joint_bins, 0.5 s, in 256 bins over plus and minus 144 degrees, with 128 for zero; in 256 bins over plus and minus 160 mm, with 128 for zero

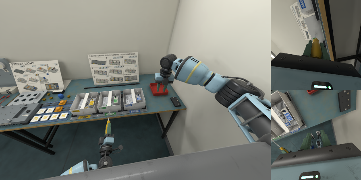R joints 88 36 -74 75 79 -96 47, 557 -257 214, -1 1 -100, -16 -99 -1, 33. L joints 26 30 -76 97 -73 -70 167, 425 130 45, 100 0 0, 0 51 -86, 25. Torso joints 506. Base. Head -8 42. Camera 111 -12 638, 74 -10 -67, -14 -99 0

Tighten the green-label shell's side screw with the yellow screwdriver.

128 128 128 128 128 128 128 77 129 128 128 127 129 128 123 1 128 128 128 128 128 128
